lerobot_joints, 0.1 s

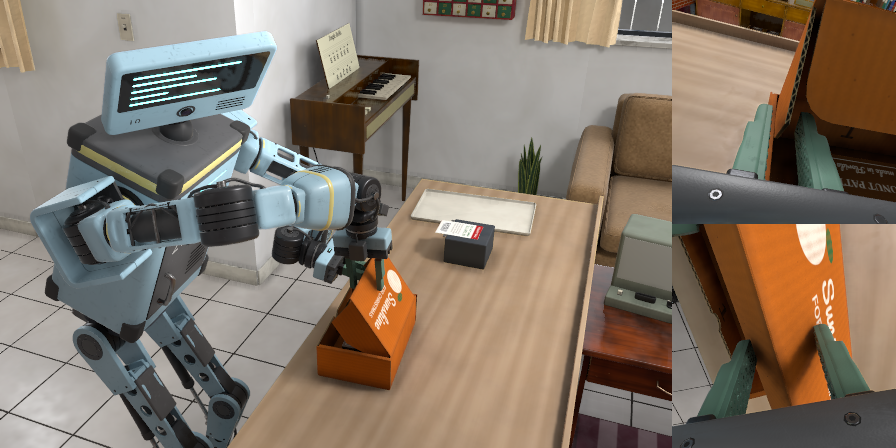R joints 133 13 -110 87 107 -75 -22, 525 -31 172, 9 0 -100, 100 1 9, 47. L joints 80 30 -92 127 -22 -97 89, 501 83 119, 98 -1 -20, -1 -100 -2, 20. Torso joints 443. Base. Camera 858 -1157 935, -29 83 -47, 95 32 -2
{"right_j1.pos": 133.4, "right_j2.pos": 13.0, "right_j3.pos": -110.3, "right_j4.pos": 86.7, "right_j5.pos": 107.0, "right_j6.pos": -74.8, "right_j7.pos": -21.8, "right_grip.pos": 43, "left_j1.pos": 80.3, "left_j2.pos": 30.1, "left_j3.pos": -92.5, "left_j4.pos": 126.8, "left_j5.pos": -21.7, "left_j6.pos": -96.6, "left_j7.pos": 88.5, "left_grip.pos": 18, "t1.pos": 443.4, "forward.pos": 0.0, "left.pos": 0.0, "turn_left.pos": 0.0}

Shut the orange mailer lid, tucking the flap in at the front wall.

{"right_j1.pos": 133.5, "right_j2.pos": 13.0, "right_j3.pos": -110.3, "right_j4.pos": 86.8, "right_j5.pos": 107.0, "right_j6.pos": -74.8, "right_j7.pos": -21.8, "right_grip.pos": 42, "left_j1.pos": 79.2, "left_j2.pos": 29.7, "left_j3.pos": -93.4, "left_j4.pos": 131.6, "left_j5.pos": -23.7, "left_j6.pos": -101.7, "left_j7.pos": 87.1, "left_grip.pos": 18, "t1.pos": 442.8, "forward.pos": -0.1, "left.pos": 0.1, "turn_left.pos": 0.0}
